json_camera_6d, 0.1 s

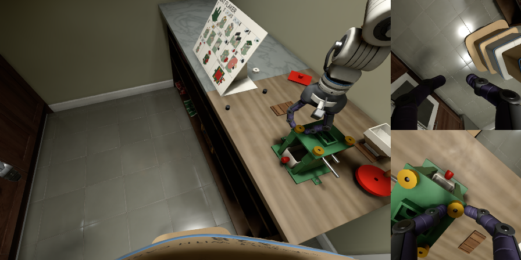R 307 -8 521, 0 60 80, -79 -49 37, 25, tips 0 -21 146, 0 20 146. L -363 79 336, 0 59 81, 95 24 -18, 30, tips 0 24 146, 0 -23 146. Base. Camera 573, 0 -60 -80
{"right": {"position": [0.307, -0.008, 0.521], "rotation": [-0.613, 0.630, -0.476, -0.790, -0.491, 0.367], "gripper": 0.025, "thumb": [0.000, -0.021, 0.146], "index": [0.000, 0.020, 0.146]}, "left": {"position": [-0.363, 0.079, 0.336], "rotation": [0.297, -0.769, 0.565, 0.955, 0.238, -0.179], "gripper": 0.030, "thumb": [0.000, 0.024, 0.146], "index": [0.000, -0.023, 0.146]}, "base": [0.000, 0.000, 0.000]}

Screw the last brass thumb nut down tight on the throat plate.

{"right": {"position": [0.307, -0.012, 0.517], "rotation": [-0.610, 0.634, -0.475, -0.792, -0.490, 0.364], "gripper": 0.028, "thumb": [0.000, -0.025, 0.145], "index": [0.000, 0.024, 0.146]}, "left": {"position": [-0.363, 0.079, 0.336], "rotation": [0.297, -0.770, 0.565, 0.955, 0.238, -0.179], "gripper": 0.030, "thumb": [0.000, 0.024, 0.146], "index": [0.000, -0.023, 0.146]}, "base": [0.000, 0.000, 0.000]}
